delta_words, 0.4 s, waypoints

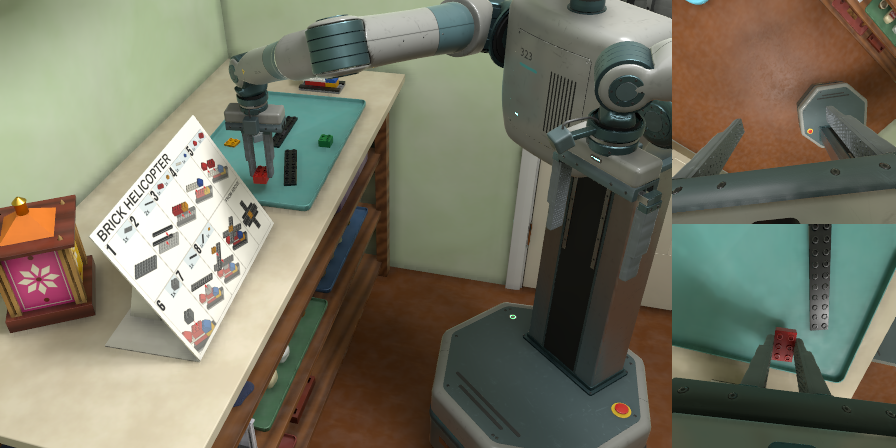R -218 900 1434, 0 100 1, 98 0 -17, 31. L 333 652 807, 0 100 0, -51 0 86, 128. Base. Camera 1757, -3 60 80, 100 5 0

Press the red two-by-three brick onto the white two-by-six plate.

R right 35 up 19 away 154 ccw 23 close 31 L left 1 away 1 tipaway 0 B500500500
